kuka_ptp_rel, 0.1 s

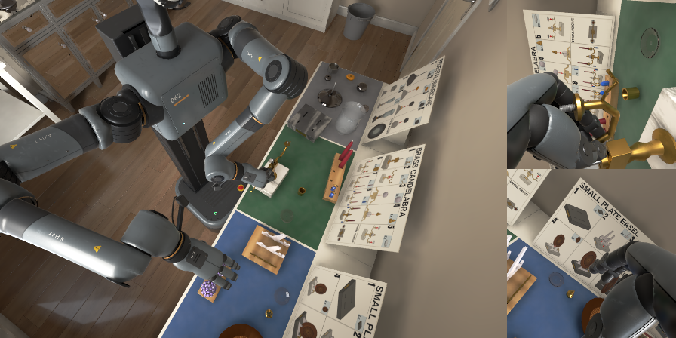R joints 74 111 -75 116 -79 45 -172, 503 -300 333, 0 0 -100, 97 26 0, 96, tips 17 -13 122, 29 106 123, 6 107 125, -18 107 121. L joints 110 10 -117 118 82 -101 118, 390 46 162, -8 76 -64, -99 -13 -3, 3, tips 17 -34 124, 24 -53 125, 6 -54 124, -14 -43 56. Torso joints 686. Base. Camera 626 -284 996, -30 33 -89, 74 67 0

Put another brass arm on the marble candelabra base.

L: PTP_REL {A1 -0.18, A2 0.16, A3 0.06, A4 -0.21, A5 0.21, A6 0.02, A7 0.35}
L: GRIP(0.0)
